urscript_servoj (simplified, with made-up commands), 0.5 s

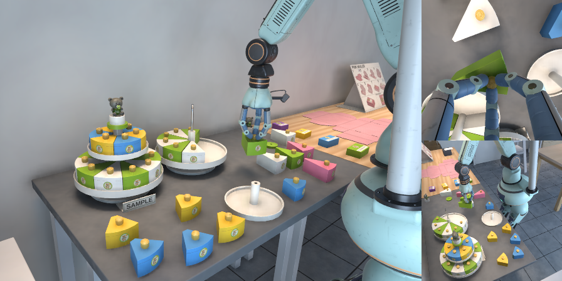R joints -10 16 125 -3 32 -107, 365 65 138, -1 -1 -100, -49 87 0, 11, tips 0 -14 146, 13 7 146, -11 6 146. Torso joints 273. Base. Camera -232 819 455, 68 -65 -34, -67 -74 5
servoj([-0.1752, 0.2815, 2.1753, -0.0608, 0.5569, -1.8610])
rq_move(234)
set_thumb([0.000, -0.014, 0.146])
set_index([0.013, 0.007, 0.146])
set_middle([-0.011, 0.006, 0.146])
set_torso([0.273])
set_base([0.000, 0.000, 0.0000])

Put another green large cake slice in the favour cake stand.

servoj([-0.3645, 0.4452, 1.8954, -0.0759, 0.6814, -2.1251])
rq_move(255)
set_thumb([0.000, -0.005, 0.142])
set_index([0.000, 0.000, 0.139])
set_middle([0.001, -0.001, 0.139])
set_base([0.000, 0.000, 0.0001])
